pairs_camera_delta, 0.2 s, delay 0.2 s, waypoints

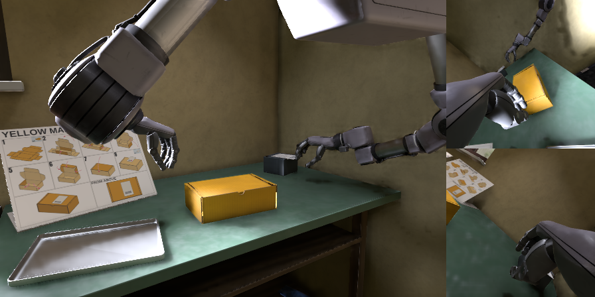R 310 45 1129, -45 76 47, -68 -63 37, 32, tips 15 23 124, 22 70 126, 5 70 125, -13 70 122, -33 71 109. L -149 42 772, 14 96 25, -79 26 -55, 5, tips 15 -37 124, 21 -56 125, 5 -57 125, -12 -57 122, -30 -58 109. Base. Camera 1109, -3 -99 -17

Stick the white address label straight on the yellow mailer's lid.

R: position x=+40 y=-43 z=+75 rotation rx=+5.8 ry=+4.3 rz=+7.8 grip=-1 thumb thumb_x=+0 thumb_y=+0 thumb_z=+0 index index_x=+0 index_y=+0 index_z=+0 middle middle_x=+0 middle_y=-1 middle_z=+1 ring ring_x=+0 ring_y=+0 ring_z=+0 little little_x=+0 little_y=+0 little_z=+0 | L: position x=+0 y=+0 z=+0 grip=-1 thumb thumb_x=+0 thumb_y=+0 thumb_z=-1 index index_x=+0 index_y=+0 index_z=+0 middle middle_x=+0 middle_y=+0 middle_z=+0 ring ring_x=+0 ring_y=+0 ring_z=+0 | base forward=+0 left=+0 turn_left=+0.0
